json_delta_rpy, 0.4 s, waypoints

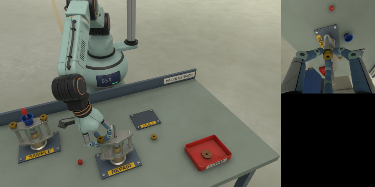R 598 -176 964, 2 23 -97, -70 70 16, 29, tips 0 -22 147, 20 11 146, -20 11 147. Base. Camera 1126 -243 1566, -73 31 -61, 40 92 0

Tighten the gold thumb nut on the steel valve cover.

{"arm": {"position": {"x": 0.2, "y": -0.8, "z": 0.6}, "rotation": {"roll": -0.8, "pitch": 0.4, "yaw": -1.0}, "grip": 0.07, "thumb": {"thumb_x": 0.0, "thumb_y": 2.6, "thumb_z": -1.5}, "index": {"index_x": -4.0, "index_y": -2.2, "index_z": -1.5}, "middle": {"middle_x": 4.5, "middle_y": -2.8, "middle_z": -1.4}}}
